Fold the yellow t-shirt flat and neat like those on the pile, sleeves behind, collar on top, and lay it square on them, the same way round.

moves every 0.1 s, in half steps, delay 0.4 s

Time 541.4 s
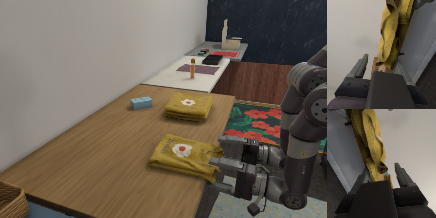C524 R545619444404500529500400500074e602551427 L533620410408500540500600499074e591551383

R506492497500500502494 L506492497500500502494
R504494500 L506494499
R502496500500500500496 L502496500500500500496
R498498500 L498498500
R496500500500500500497 L496500502500500500497
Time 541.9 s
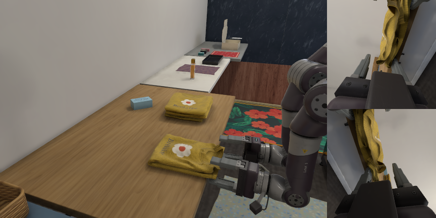C524 R546616443404500529500400500056e602548426 L534618410408500540500600500056e591549383

R494500503 L494500503
R494502503 L494502503
hold
hold
R502498500
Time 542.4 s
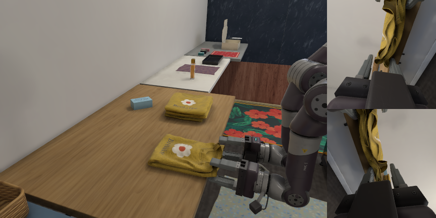C524 R545616444404500528500400500049e602548426 L534618410408500540500600500049e591549383

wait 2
L500498500
R502498500500500500503 L500498500500498500503
R500496500499500492500 L500496500497498492500
R498494500494500484504 L498496500494500484503
R494494501492500479500 L496496500492500477500
R494496503492500475500 L494496503492500475500
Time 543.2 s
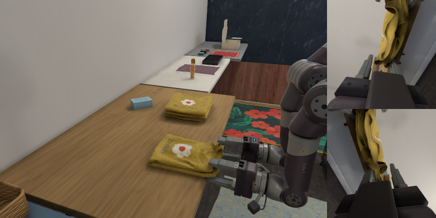C524 R544617444404500528500400500049e602549427 L533618411408500540500600500049e591550383

R494496503491502473500 L494494503489500473500
R494498503489502473500 L494496503489500473500
R494498501490500475500 L496498500490500475500
R496500502492500477493 L496502500492500477493
R500502500494500482500 L498502500494500482500
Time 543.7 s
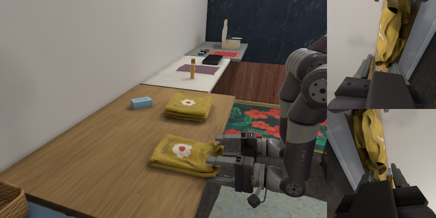C524 R543616444405515528486401505055e599539427 L532618411409516539515599495055e589540385

R502506500497500490487 L502504500497500490489
R502506500 L504506500
R504506498500500498491 L504506500498500500492
R506506497 L504506498
R506506497500500500494 L506506497500500500493
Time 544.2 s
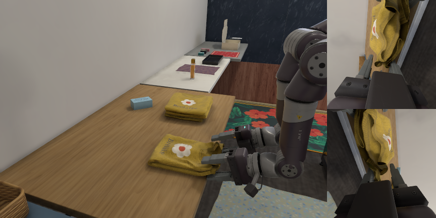C524 R542617445411537526465407513048e596527429 L531618411415537537535593487048e585528385

R504506500 L506506497
R504504500500500500494 L504506500500500500494
R506504497 L504506500
R506506497500500500494 L506504499500500500494
R504506498 L506504497
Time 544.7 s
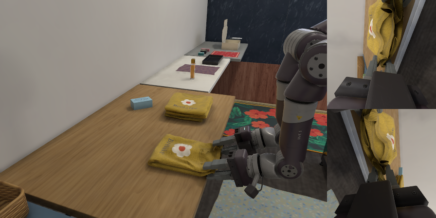C524 R543619444412539526463408513026e596528428 L531620411416539537537592486026e585529386

R504504500500500500493 L504504498500500500493
R504504498500500500493 L504506498500500500493
R504506498 L504506500500500500495
R504504498500500500495 L504504500500500500495
R504500500500500500495
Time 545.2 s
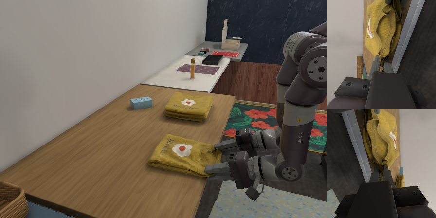C524 R544621444412539526463408513015e596530428 L532622411416539537537592486014e586530386

R504500500
hold
hold
hold
hold
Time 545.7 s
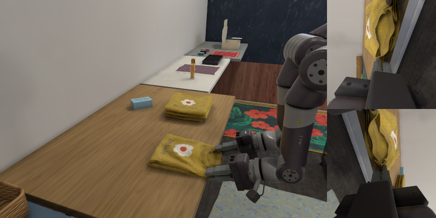C524 R544622444412539526464408513008e597531428 L533623411415539537536592486009e586532386

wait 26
R502492500 L502492498
R502484500 L502482498
R500476500500500498500 L500476500500500498500
R498472500 L500472502
R498468500500500498500 L498468500500500498500
R498466500 L498466500
R498462500498500498500 L496462502500500498500
R498462502 L496460502
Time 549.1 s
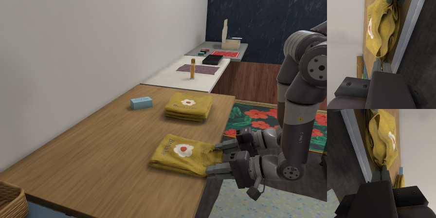C524 R544619444412539526463408513008e596528428 L533620411416540537537592486008e586529386

R496458502500500498500 L496458500498500498500
R494456503500500496500 L496456500498500498500
R492454503 L494454503500500496500
R490454503498502498500 L492454503500500496500
R490452503498502496500 L490452503
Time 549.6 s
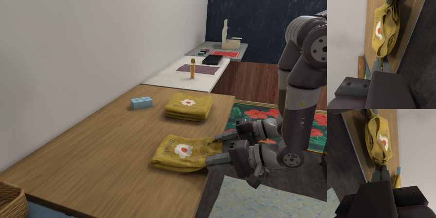C524 R543610444413541526461409514008e596518429 L532612411417541537539591486008e585519386

R490452503 L490450503498498498500
R490450503500500498500 L490450503498498496500
R488450503500500498500 L490450503
R488452505500500496500 L488452505500500498500
R486452505 L486452505500500498500
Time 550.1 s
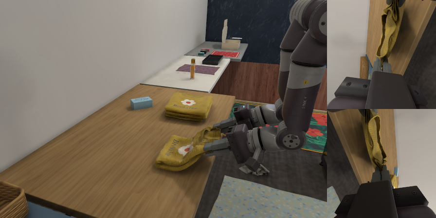C524 R541599445414544526458410516008e597505429 L530600412418544536541590485008e585506384

R484452506500500498500 L484452506500500498500
R484452506498500498500 L484452506498500498500
R486454505 L486454505498500498500
R486454505500500498500 L486452505500500498500
R488456503 L488456503
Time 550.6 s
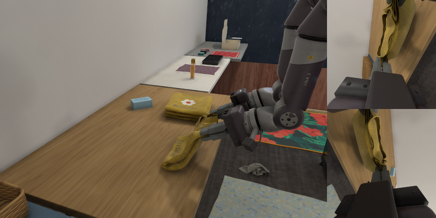C524 R538586446415547525456412516008e600492431 L526588413419546535544589484008e587494382

R488458503500500498500 L488456503500500498500
R488458503 L490458503
R490460503 L492460503
R492462503500500498500 L492462503
R494466503 L492466503500500498500
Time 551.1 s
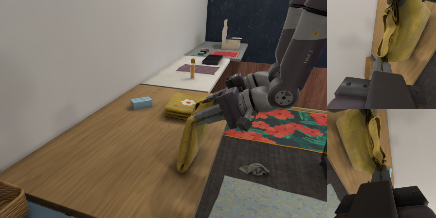C524 R534575448416548525455412516008e604482432 L522576415420548535545588484008e589483379

R494468503 L494468503
R496472500 L496470502
R496474500498500500500 L498474500
R496478500 L498478500
hold
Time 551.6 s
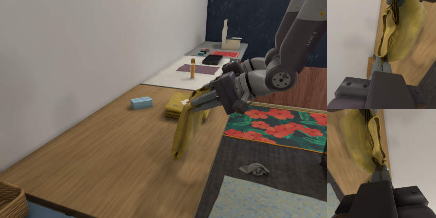C524 R531565449417549525453413517008e608474432 L519566415420549535547587483008e591476376

R502494500 L500494500498500500500
hold
hold
R502498500
hold
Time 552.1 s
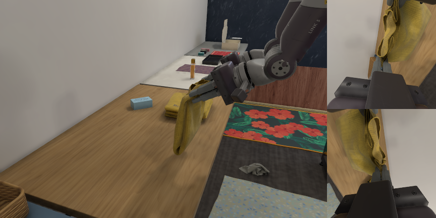C524 R530560449417550524453413517008e610470432 L518561416421550535547587483008e593472374

hold
hold
hold
L504498498
hold
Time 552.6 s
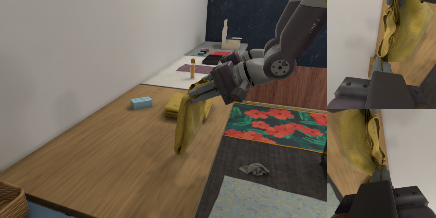C524 R530560449417550524453413517008e611470433 L518561416421550534547587482008e593472374

hold
hold
hold
hold
hold
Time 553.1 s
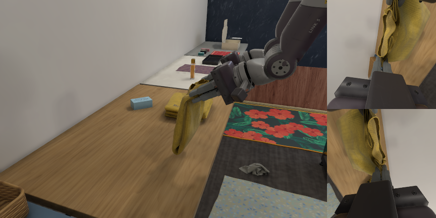C524 R530560449417550524453413517008e611470433 L518561416421550534547587483008e593472374

L502498500
hold
hold
hold
hold
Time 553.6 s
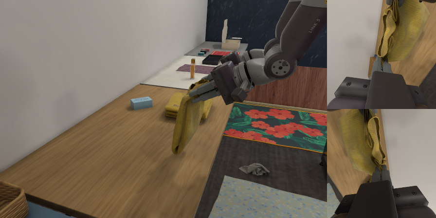C524 R530560449417550524453413517008e611470433 L518561416421550534547586483008e593472374

hold
hold
hold
R500498496500496498500 L505498493500496500500
R497496490500492498500 L507496485500492500500
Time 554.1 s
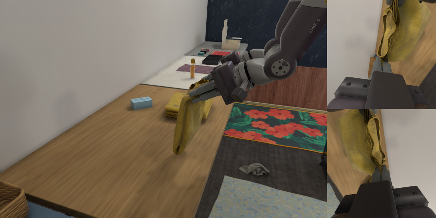C524 R530560449417550524453413517008e611470433 L518561416421550534547586482008e593472374

R497496486500488500500 L510496481500488500500
R496496482500486500500 L512496481500486500500
R494496480500484500500 L512496479500484500500
R492494479500482500500 L514496475500482500500
R492494477500480500500 L515494472500480500500
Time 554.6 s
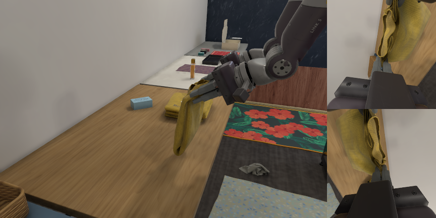C524 R529559448417550522452414516008e611470433 L519561415420550532548586484008e593472374

R492494475500478498500 L515494472500478498500
R491496473498476498500 L515494470500478498500
R491494471498476500500 L517496470500478500500
R489494469500476500500 L519496468500476500500
R489494467500476500500 L519494468500474500500
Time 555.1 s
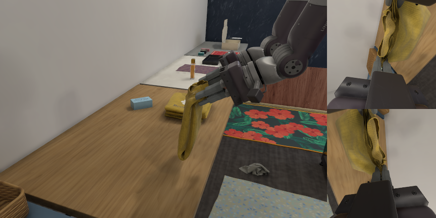C524 R527559443414550510450414509008e611470434 L522560409416550520550586491008e596470375

R491496465500474498500 L519494470500474498500
R489494465500474500500 L519496470500474498500
R488492463500472500500 L519496470500474500500
R488494463498472500500 L519494468500474500500
R488492463500474500500 L519494470500472498500
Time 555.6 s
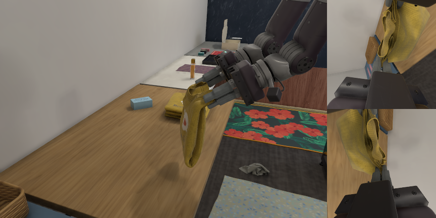C524 R524558436414551492449414498008e610470436 L526559401414551502551586502008e599468377

R490494461500474498500 L517494472500472500500
R492494459500474498500 L517494472500474500500
R492494461500474500500 L517496472502474500500
R492494463500474500500 L518496474502476500500
R492494463500476500500 L516494476500476500500
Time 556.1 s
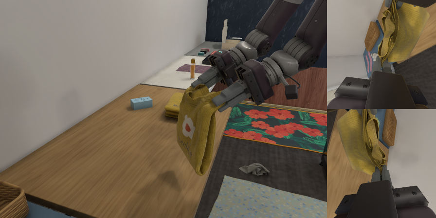C524 R520557427419552472450414486008e608472437 L531558393416552482550585514008e602467380

R493496465500478500500 L514494479500476498500
R493494465500478500500 L514494479500478498500
R495492466500478500500 L512496481500480500500
R497494468500482500500 L512496483500482500500
R497496470500484500500 L511496485500484500500
